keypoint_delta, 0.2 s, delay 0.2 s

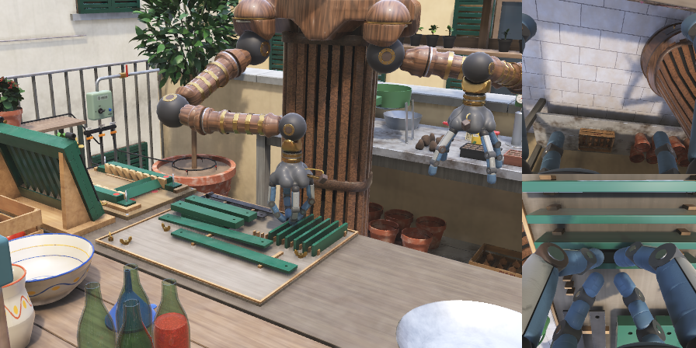R 97 672 1652, 0 100 0, -99 0 -16, 25, tips 0 -22 179, 22 0 179, 0 23 179, -23 0 179. L 592 484 1583, 0 100 0, -95 0 -31, 195, tips 0 110 179, 110 0 179, 0 -110 179, -110 0 179. Base. Camera 728, 0 31 95, 100 -1 0

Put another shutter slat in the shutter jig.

R500509500495501499504501500i500500500m500500500r500500500 L500500500 B500500500
